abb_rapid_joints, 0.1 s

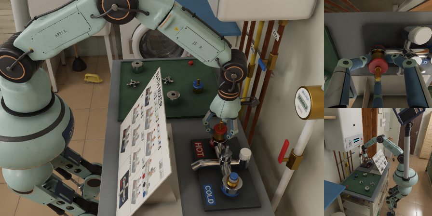R joints 11 45 73 2 55 108, 584 -117 105, -1 0 -100, -50 -87 0, 39, tips 0 -26 147, 23 13 146, -25 14 147. Torso joints 269. Base. Camera 349 -807 827, 4 75 -66, 100 -6 0
MoveAbsJ [11.1,45.1,72.6,2.0,54.8,107.9], vmax, fine, tool0;
g_MoveTo 38.5;
Set_thumb [0.0,-26.3,146.7];
Set_index [22.9,13.0,146.3];
Set_middle [-25.4,14.3,146.6];
Set_torso [269.2];
Set_base [0.0,0.0,0.0];

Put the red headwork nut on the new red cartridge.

MoveAbsJ [11.2,44.9,73.0,1.9,54.3,137.9], vmax, fine, tool0;
g_MoveTo 23.5;
Set_thumb [0.0,-15.9,142.7];
Set_index [10.9,7.2,141.4];
Set_middle [-14.5,5.8,142.2];
Set_base [0.0,0.1,0.0];
